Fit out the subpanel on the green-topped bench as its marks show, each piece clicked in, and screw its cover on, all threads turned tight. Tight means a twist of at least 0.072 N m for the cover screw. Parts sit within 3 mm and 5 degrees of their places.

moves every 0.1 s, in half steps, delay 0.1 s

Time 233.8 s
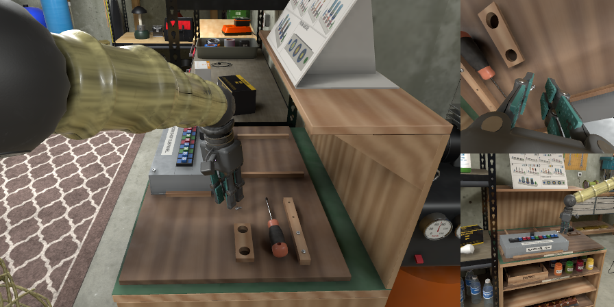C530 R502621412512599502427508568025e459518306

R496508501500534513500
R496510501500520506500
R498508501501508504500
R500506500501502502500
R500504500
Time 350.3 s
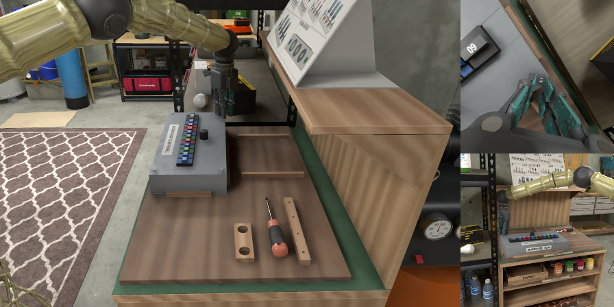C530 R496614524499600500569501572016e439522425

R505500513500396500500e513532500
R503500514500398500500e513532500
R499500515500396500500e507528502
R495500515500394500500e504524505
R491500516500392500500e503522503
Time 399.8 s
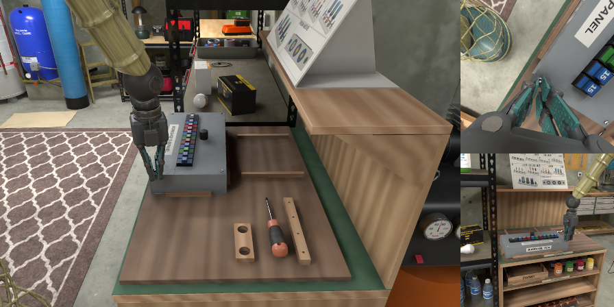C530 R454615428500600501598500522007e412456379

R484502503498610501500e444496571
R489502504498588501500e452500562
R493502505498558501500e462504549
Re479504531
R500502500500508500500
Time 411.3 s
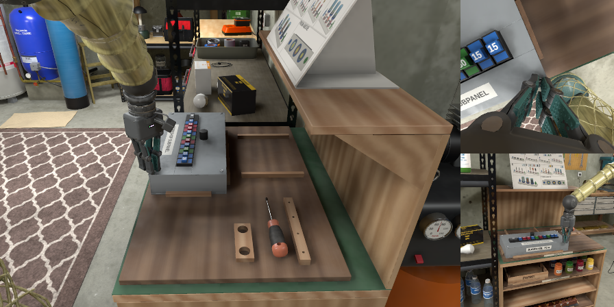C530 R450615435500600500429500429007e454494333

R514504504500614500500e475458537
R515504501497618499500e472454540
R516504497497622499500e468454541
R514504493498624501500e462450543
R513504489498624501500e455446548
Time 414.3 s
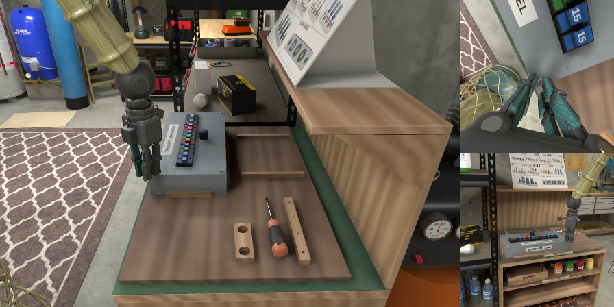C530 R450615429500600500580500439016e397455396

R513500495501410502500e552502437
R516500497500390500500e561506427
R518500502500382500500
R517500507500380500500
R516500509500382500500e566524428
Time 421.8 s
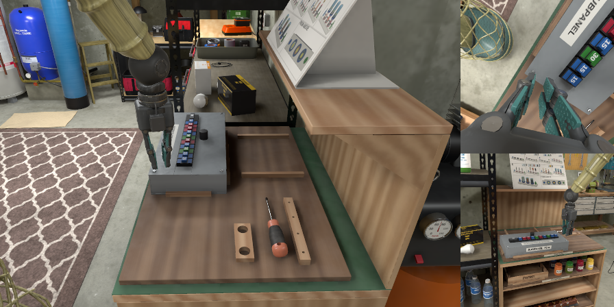C530 R459606430500600500591500542018e411454373

R525500504502406499500e561532434
R522500503500404500500e561536432
R524500502500404500500
R525502504500404500500
R525502504500404500500e557548439
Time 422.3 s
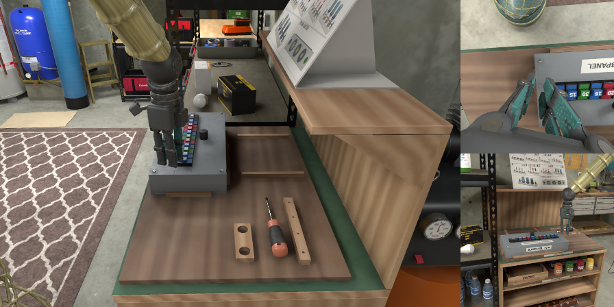C530 R466606430500600500523500597018e428463355

R525500504501404502500
R524500502501404502500
R524500502502404499500e546552450
R523500505502404499500e543554453
R523500505500404500500e538554459
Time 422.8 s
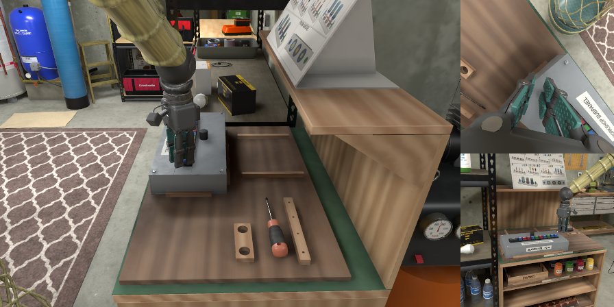C530 R473606431500600500438500579018e442477340

R525500504500404500500e536552464
R525500504500404500500e533550467
R524502502500404500500e530548470
R524502502502402499500e527548474
R523500505502404499500e524544477
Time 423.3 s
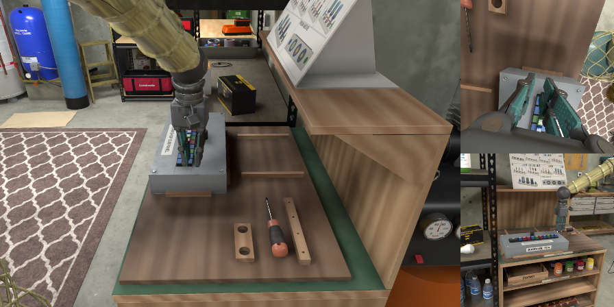C530 R480606432500600500400500500018e452491330

R523500505500404500500e523544481
R525502504500402500500e522542484
R525504504500404500500e521542486
R525504504500406500500e518540490
R522508503500404500500e518540490
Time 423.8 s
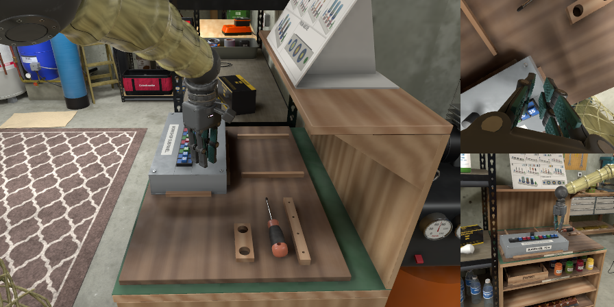C530 R486606432500600500438500422018e458503325

R522512503502408499500e516538492
R518518504502420499500e516536497
R513522502500438500500
R507520502500464500500
R503516501500486500500
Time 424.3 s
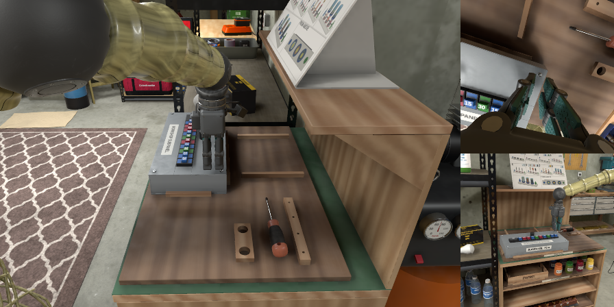C530 R492611433500600500510500401018e462512324

hold
R498504501
hold
hold
hold
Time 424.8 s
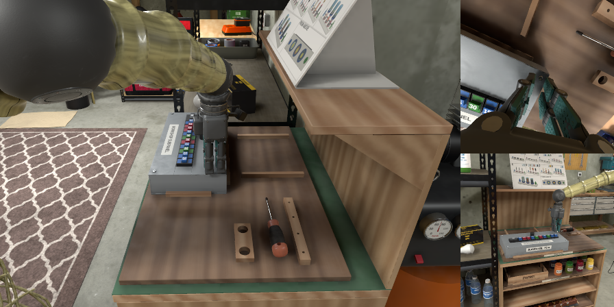C530 R492613433500600500517500401018e463514324

R500504500
R500510500
R498510501
R499508503499500498482
hold
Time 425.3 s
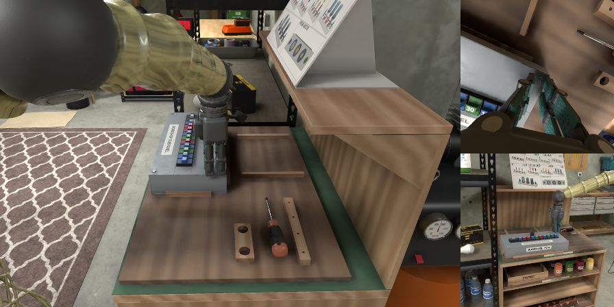C530 R492614433500600500516500401018e463514325

R500504500500500500500
hold
R499504503501504502500
R498504507500526500500
R500504511500554500500e498492513
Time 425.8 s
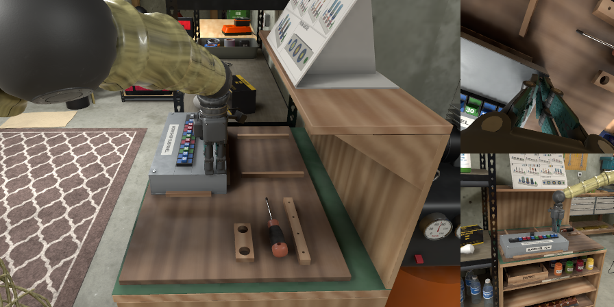C530 R493615433501600500513500401007e463514325

R501504515500582500500e497486520
R503504516500600500500e495478527
R505504515500608500500e492472531
R509504514500608500500e492472531
R512504511500612500500e491470533
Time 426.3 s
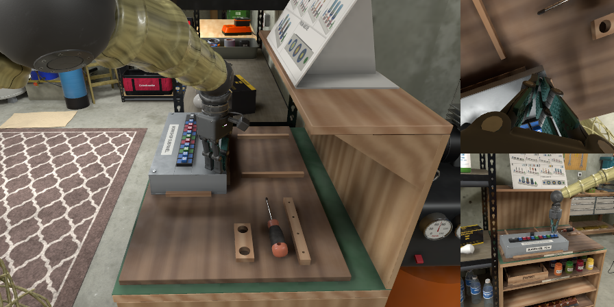C530 R493615436500600500435500424007e462509331

R513504508500614500500e489468534
R514504504499616498500e484466533
R515504501499614498500e484466533
R514504497499616498500e482464534
R513504493499616498500e480462535
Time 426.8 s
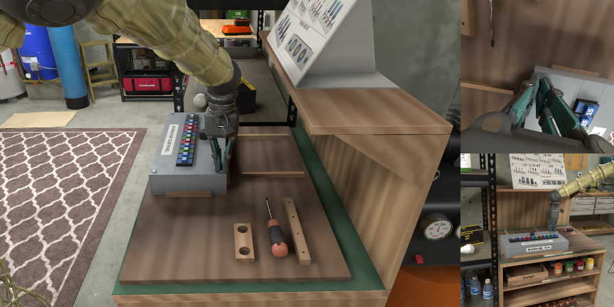C530 R498615438500600500402500518007e458500339

R511504490500618500500e477462536
R510504486498618501500e474458539
R505504485498620501500e470456542
R502504482497622499500e467454546
R498504482497620499500e465454551
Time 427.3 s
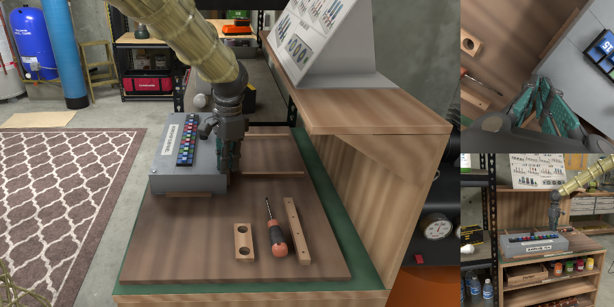C530 R501615435500600501471499596007e452490348

R494504483498620501500e463454556
R490504484498622501500e458454562
R486504486498622501500e456456567
R485504488498622501500e451460572
R482504491498622501500e450464579
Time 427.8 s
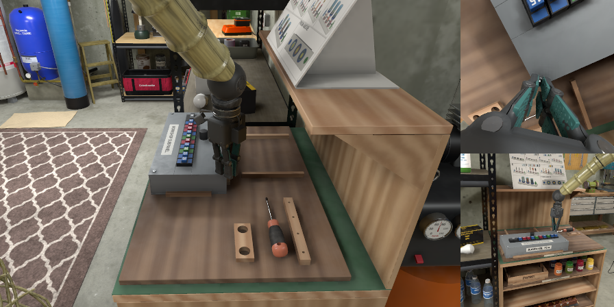C530 R500615431501600501573499568007e442478361

R481504494498622501500e449468584
R482504498498622501500e448474586
R483504500498614501500e451484583
R486504503498594501500
R491504503498564501500
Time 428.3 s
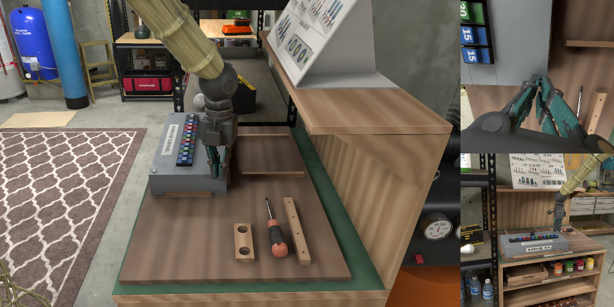C530 R495615430501600501595499469007e428470381

R494504502498532501500
R498504501
hold
hold
R500504500500502500510
hold
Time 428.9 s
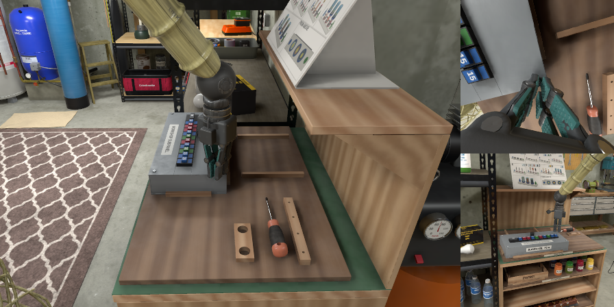C530 R494615430501600500587499450007e424469388

hold
hold
hold
hold
R496492501500498500500
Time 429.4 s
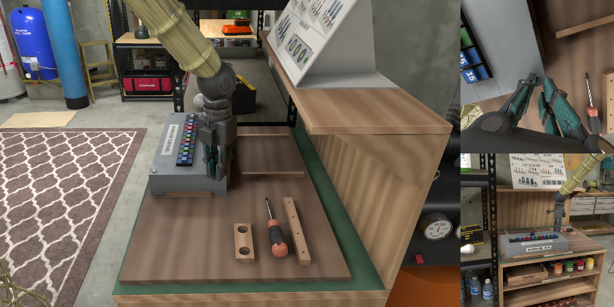C530 R495615430501600500586499449017e424469388

R498478505498494501500
R499464515500476500500
R497456529500452500500e503488467
R498462541501430502500e516498462
R498474549501416502500e527508467
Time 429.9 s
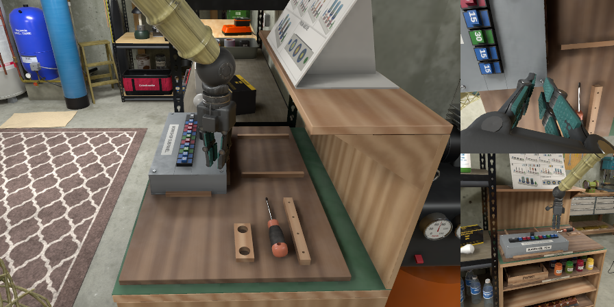C530 R494608433501600500594499467017e423466384

R499486556500408500500e534518469
R497490556500406500500e537524472
R494494555500406500500e540530475
R496496554500408500500e541532479
R496500554501408502500e543536483
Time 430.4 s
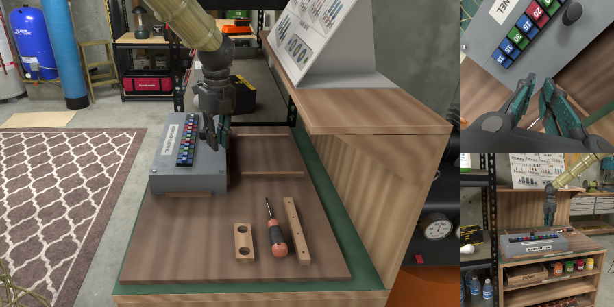C530 R493603449500600500583500556017e431471377

R499500556501408502503e540540488
R497500556500406500500e539542490
R496500554502406499500
R497500556503406501500
R496502554501406502500e535548502
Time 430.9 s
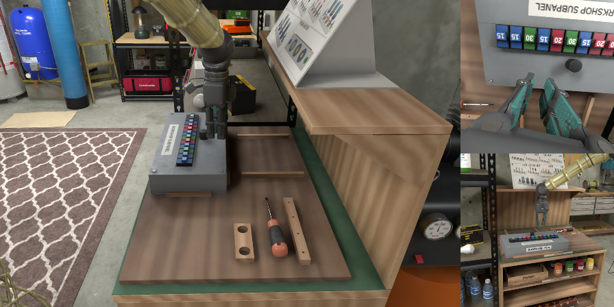C530 R493603463500600500510500599020e442482374

R496502554500406500500e534548505
R496500554500406500500e531548510
R494500555502408499500e526546514
R495500557502406499500e523546517
R497500556500406500500e523550522
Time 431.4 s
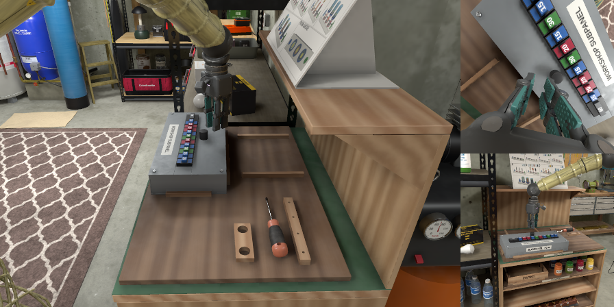C530 R492603478500600500430500571020e450494377

R496500554500406500500
R496502554501406502500
R496500554501406502500
R497502556502406499500e513548529
R496502554502406499500e511548530
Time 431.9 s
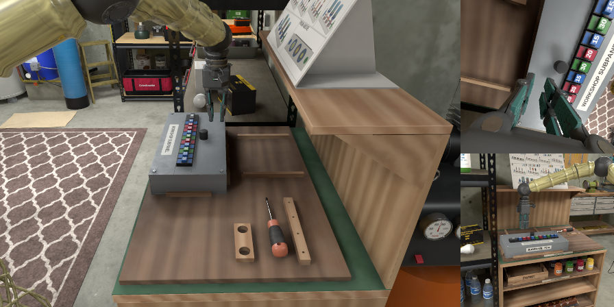C530 R491603493500600499400500491020e455507384

R496500554500406500500e506546536
R496500554502408499500e503542539
R494502555502408499500e500540540
R496504554502406499500e496542544
R498506554500406500500e493544547
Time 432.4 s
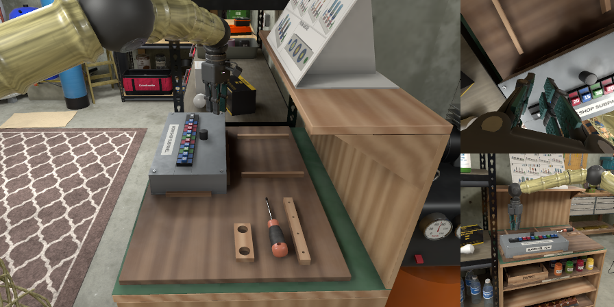C530 R490603508500600500443500418020e456519394

R497510556500406500500e490544548
R494514555502406499500e490544550
R495520553502410499500e487544547
R498530541502428499500e489542540
R498534530502448499500
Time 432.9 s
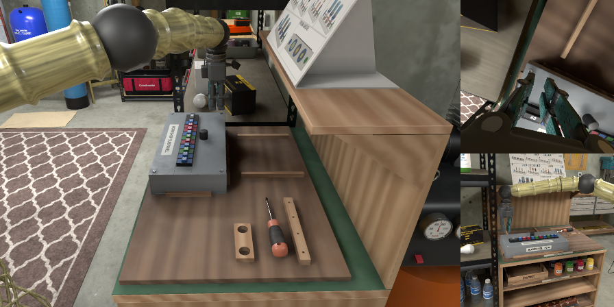C530 R490607522500600500524500403020e454532408

R499528515500472500500
R499516504500490500500
R498508501
R498504501
hold
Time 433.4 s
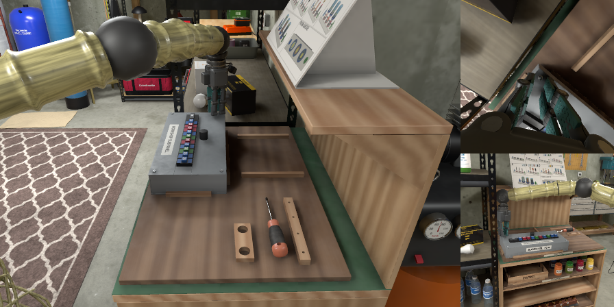C530 R489613525499600500541500409020e452537412

hold
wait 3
R502500499
hold
hold
hold
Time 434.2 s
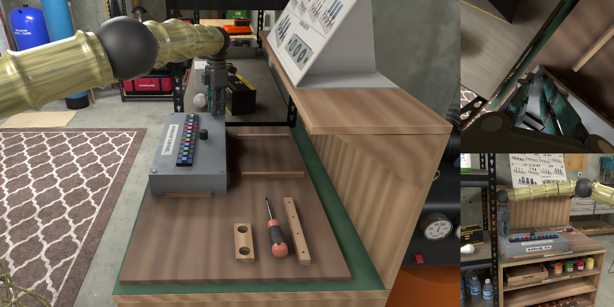C530 R490613525500600500541500409020e452537412

R498506501
R498510501
R500510500
R500506500500500500479
R500506500
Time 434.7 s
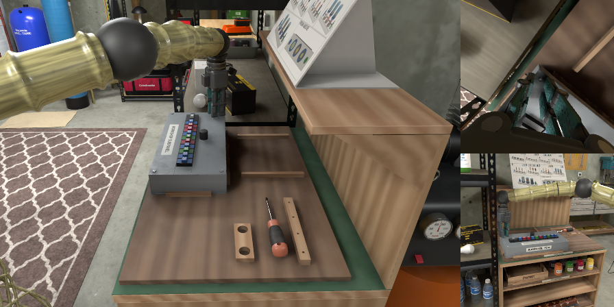C530 R490614525500600500541500409020e452538412

hold
hold
R501504502500504500500
R499504504500526500500
R497506510500554500500
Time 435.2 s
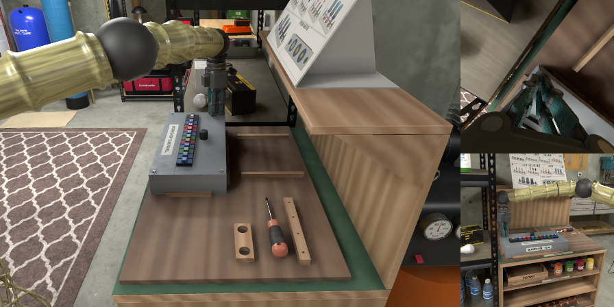C530 R490614525500600500537500407007e452538412

R498506513500582500500
R501506515500600500500
R503506516500608500500
R507506514498610501500e482498526
R510506511498610501500e485504524
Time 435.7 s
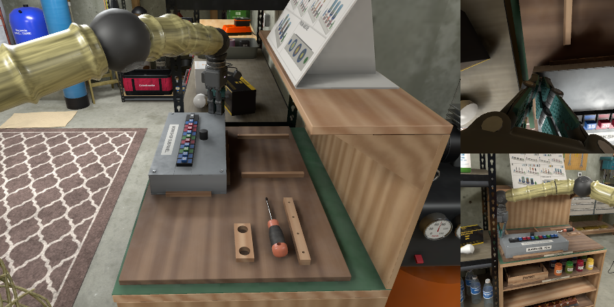C530 R490614529500600501457500410007e448535417

R512506511499610498500e486502520
R515506505499610498500e486500520
R516506503500610500500e487500517
R516506498500610500500e490498514
R516506497498610501500e489500512
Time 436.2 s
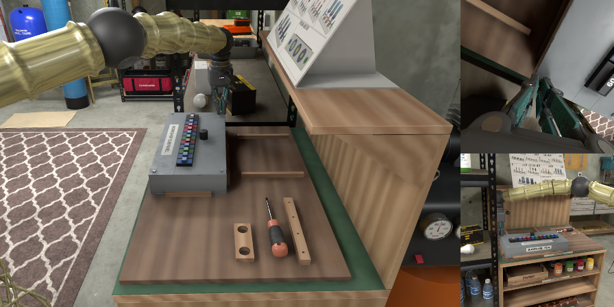C530 R493614531500600501401500489007e444535423

R514506493498612501500e493498509
R513506489497610499500e495494504
R511506488497610499500
R507506485498610501500
R505506483498610501500
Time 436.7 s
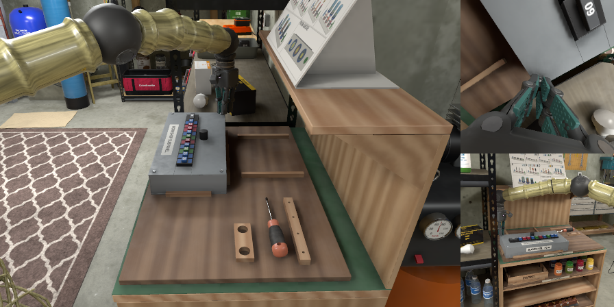C530 R497614530500600501439499579007e442533425

R502506482498608501500e497480497
R498506482498606501500e498478494
R494506483496604501500e492476496
R492506484496606501500e491476499
R489506487498606501500
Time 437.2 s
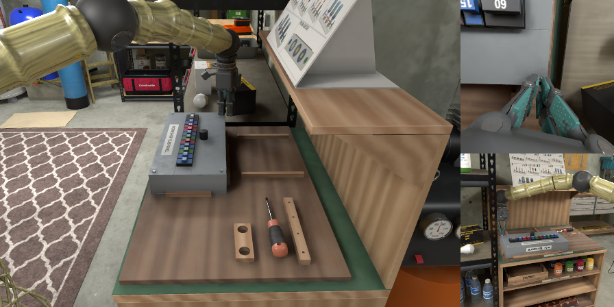C530 R498614525500600501533499595007e441527424

R487506488498608501500
R485506488498610501500
R484506491498610501500e480472509
R483506493498610501500e476474515
R484506497498600501500e468478524
